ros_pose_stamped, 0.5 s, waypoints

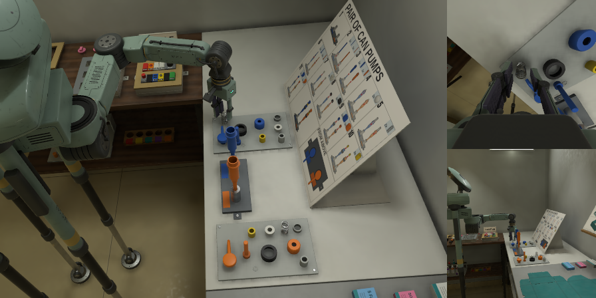R 644 199 59, 0 0 -100, 65 -76 0, 34. Base. Camera 505 -793 1053, 8 64 -77, 98 -20 -7
pose: {position: {x: 0.6444, y: 0.1989, z: 0.0593}, orientation: {x: -0.938, y: -0.348, z: 0.002, w: 0.001}}
gripper: {position: 0.0341}
base: {forward: 0.0000, left: 0.0000, turn_left: 0.000}

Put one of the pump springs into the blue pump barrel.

gripper: {position: 0.0151}
